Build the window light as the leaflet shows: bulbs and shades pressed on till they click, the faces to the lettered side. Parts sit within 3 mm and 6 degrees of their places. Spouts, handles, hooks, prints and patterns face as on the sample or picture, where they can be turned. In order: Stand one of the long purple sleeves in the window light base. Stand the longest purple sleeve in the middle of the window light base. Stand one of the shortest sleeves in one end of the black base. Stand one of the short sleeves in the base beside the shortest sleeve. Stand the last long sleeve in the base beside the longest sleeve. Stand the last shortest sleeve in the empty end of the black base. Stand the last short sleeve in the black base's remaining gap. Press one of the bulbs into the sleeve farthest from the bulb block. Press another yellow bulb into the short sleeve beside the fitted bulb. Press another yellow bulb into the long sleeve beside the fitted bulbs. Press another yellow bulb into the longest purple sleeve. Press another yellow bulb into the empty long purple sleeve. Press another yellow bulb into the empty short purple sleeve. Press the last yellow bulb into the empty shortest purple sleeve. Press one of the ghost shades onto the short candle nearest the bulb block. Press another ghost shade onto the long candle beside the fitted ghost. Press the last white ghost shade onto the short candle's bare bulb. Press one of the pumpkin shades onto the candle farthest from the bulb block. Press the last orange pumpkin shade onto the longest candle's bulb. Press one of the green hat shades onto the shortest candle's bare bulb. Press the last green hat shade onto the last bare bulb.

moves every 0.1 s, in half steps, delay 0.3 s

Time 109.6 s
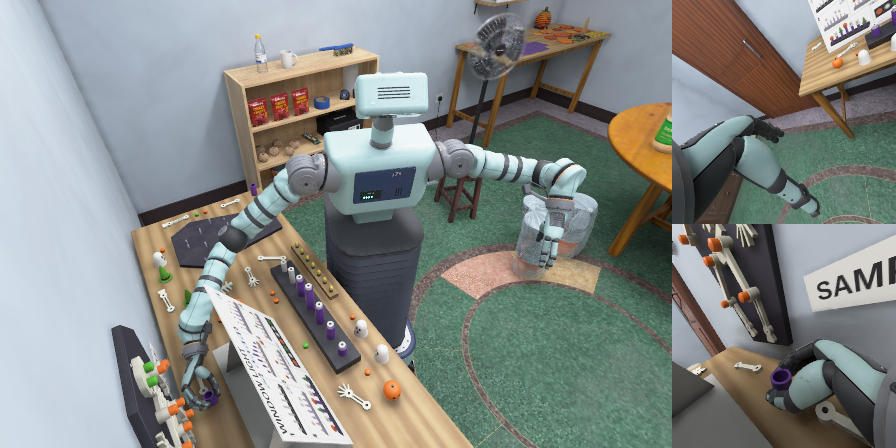C540 R418729361576541449444500417018t513524604i520553605m505556605e413698473 L632677429500600500526500597081t513510603i518411604m503410605e665669509

R488484569500486498500
R494486568498486500500t500501500
R500486571498484500500m500499500
R505486574500484500500t499500500e489486555
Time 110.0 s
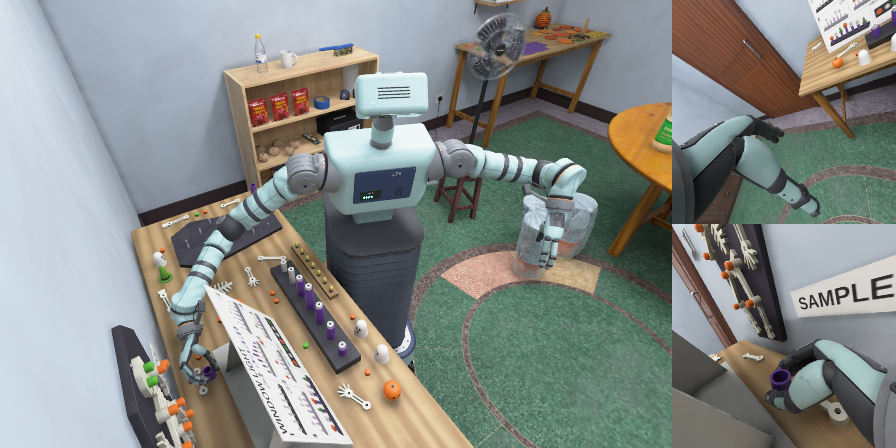C540 R414726376581541458453500411020t513523604i520554605m505556605e410697485 L632677429500600500526500597081t513510603i518411604m503410605e665669509

R511486583500484500500e491482563
R516484589500482498500e502494567
R522484592500482498500t500501500e512504569
R528486592500482500500
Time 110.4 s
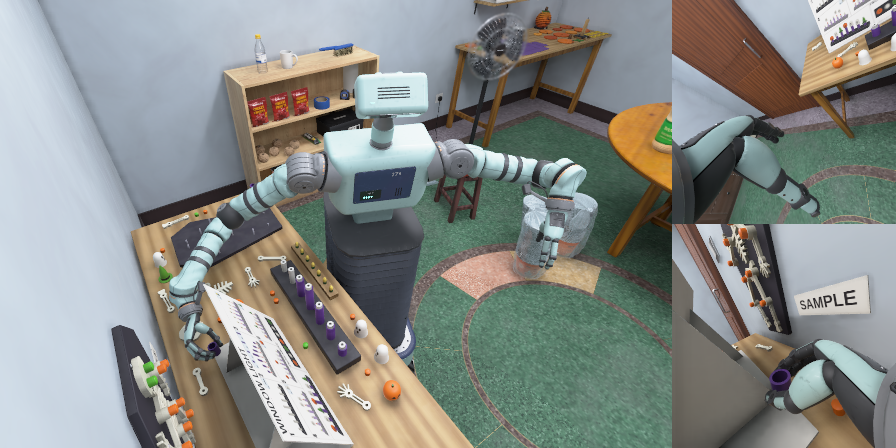C540 R415724393585542467464499407020t513523604i520554605m505556605e408694498 L632677429500600500526500597081t513510603i518411604m503410605e665669509

R532486592500482502500
R536486587500482500500
R538486581500484500500
R540486578500484500500t501501500
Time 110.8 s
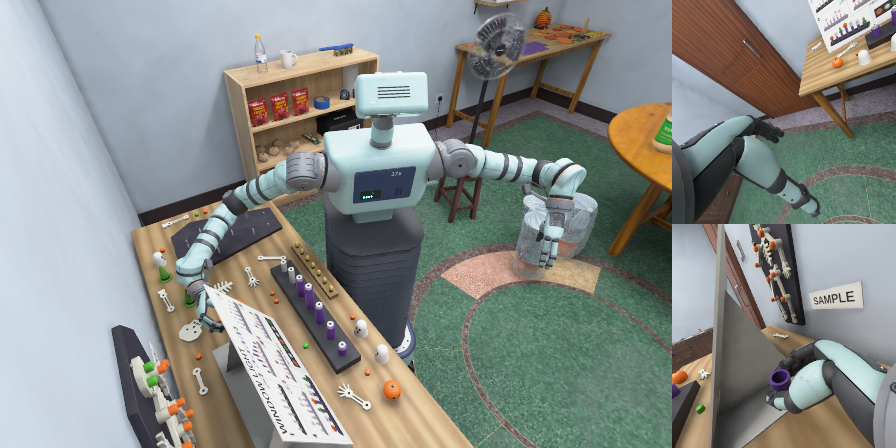C540 R421721414588543478476499403020t513522605i520554605m505556605e410693514 L632677429500600500526500597081t513510603i518411604m503410605e665669509

R544484578500482500500
R549484581500482502500
R551484580500482502500
R555484580500482500500e530484556
